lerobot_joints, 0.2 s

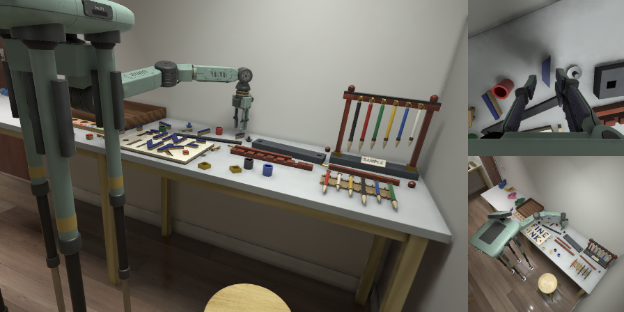R joints 21 101 99 50 75 90 -37, 700 -486 867, 0 0 -100, -55 -84 0, 35. Torso joints 617. Base. Camera -710 -598 1243, 93 8 -36, 12 -99 8
{"j1.pos": 21.0, "j2.pos": 101.5, "j3.pos": 99.2, "j4.pos": 49.7, "j5.pos": 75.3, "j6.pos": 90.4, "j7.pos": -36.7, "grip.pos": 29, "t1.pos": 616.7, "forward.pos": 0.0, "left.pos": 0.0, "turn_left.pos": 0.0}

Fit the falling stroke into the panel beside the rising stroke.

{"j1.pos": 21.0, "j2.pos": 101.3, "j3.pos": 99.3, "j4.pos": 49.8, "j5.pos": 75.5, "j6.pos": 90.1, "j7.pos": -36.7, "grip.pos": 29, "t1.pos": 616.7, "forward.pos": 0.0, "left.pos": -0.1, "turn_left.pos": 0.0}
